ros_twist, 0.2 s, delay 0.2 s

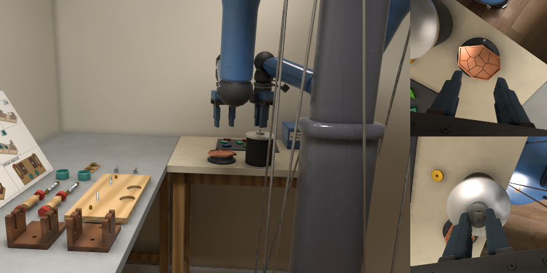R 412 82 153, 0 0 -100, -92 -39 0, 23. L 430 216 147, 0 0 -100, -31 95 0, 48. Base. Camera -934 331 409, 97 -3 -22, -3 -100 3

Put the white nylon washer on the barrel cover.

right_twist: {linear: {x: 0.001, y: 0.001, z: -0.044}, angular: {x: 0.00, y: 0.00, z: 0.00}}
right_gripper: {position: 0.001}
left_twist: {linear: {x: 0.000, y: 0.000, z: 0.000}, angular: {x: 0.00, y: 0.00, z: 0.00}}
left_gripper: {position: 0.048}
cmd_vel: {linear: {x: 0.000, y: 0.000}, angular: {z: 0.00}}
